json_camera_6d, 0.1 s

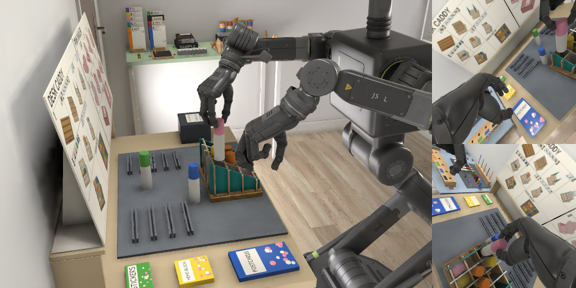R 6 -62 1134, 2 91 42, -75 29 -60, 20, tips 15 28 124, 24 63 126, 7 62 125, -10 43 56, -22 41 51. L 98 42 909, 2 90 44, 100 1 -7, 36, tips 15 -21 125, 24 -72 125, 7 -72 126, -10 -40 66, -22 -39 59. Base. Camera 676, -2 -90 -44
{"right": {"position": [0.006, -0.062, 1.134], "rotation": [0.663, 0.298, -0.687, -0.748, 0.294, -0.595], "gripper": 0.020, "thumb": [0.015, 0.028, 0.124], "index": [0.024, 0.063, 0.126], "middle": [0.007, 0.062, 0.125], "ring": [-0.010, 0.043, 0.056], "little": [-0.022, 0.041, 0.051]}, "left": {"position": [0.098, 0.042, 0.909], "rotation": [0.064, -0.438, 0.897, 0.998, 0.008, -0.067], "gripper": 0.036, "thumb": [0.015, -0.021, 0.125], "index": [0.024, -0.072, 0.125], "middle": [0.007, -0.072, 0.126], "ring": [-0.010, -0.040, 0.066], "little": [-0.022, -0.039, 0.059]}, "base": [0.000, 0.000, 0.000]}

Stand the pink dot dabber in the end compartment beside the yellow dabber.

{"right": {"position": [0.005, -0.051, 1.139], "rotation": [0.663, 0.297, -0.687, -0.748, 0.293, -0.595], "gripper": 0.005, "thumb": [0.019, 0.052, 0.116], "index": [0.022, 0.049, 0.121], "middle": [0.006, 0.053, 0.121], "ring": [-0.011, 0.043, 0.056], "little": [-0.022, 0.041, 0.051]}, "left": {"position": [0.098, 0.042, 0.909], "rotation": [0.064, -0.438, 0.897, 0.998, 0.009, -0.067], "gripper": 0.036, "thumb": [0.015, -0.020, 0.125], "index": [0.024, -0.071, 0.125], "middle": [0.007, -0.072, 0.126], "ring": [-0.010, -0.040, 0.066], "little": [-0.022, -0.039, 0.059]}, "base": [0.000, 0.000, 0.000]}
